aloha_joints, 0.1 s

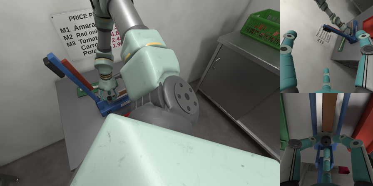R joints -53 135 -14 113 -71 8 85, 350 -453 105, 6 7 -100, -44 90 4, 35, tips 0 -26 146, 22 13 146, -22 13 147. L joints 90 52 -94 106 -15 48 142, 458 45 444, -9 -99 -7, -91 11 -41, 142, tips 0 82 147, 71 -41 147, -71 -41 147. Torso joints 479. Base. Head -73 51. Camera 49 -74 689, 19 -60 -77, -95 -30 0
[1.575, 0.910, -1.646, 1.851, -0.264, 0.839, 2.470, 1.00, 0.000, 0.082, 0.147, 0.071, -0.041, 0.147, -0.071, -0.041, 0.147, -0.930, 2.356, -0.252, 1.978, -1.231, 0.142, 1.480, 0.25, 0.000, -0.026, 0.146, 0.022, 0.013, 0.146, -0.022, 0.013, 0.147, 0.479, 0.000, 0.000, 0.000, -1.267, 0.884]

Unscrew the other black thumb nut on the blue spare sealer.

[1.575, 0.911, -1.646, 1.852, -0.264, 0.838, 2.470, 1.00, 0.000, 0.082, 0.147, 0.071, -0.041, 0.147, -0.071, -0.041, 0.147, -0.943, 2.389, -0.277, 1.976, -0.972, 0.096, 1.796, 0.25, 0.000, -0.025, 0.146, 0.022, 0.013, 0.146, -0.022, 0.013, 0.147, 0.479, 0.000, 0.000, 0.000, -1.267, 0.884]
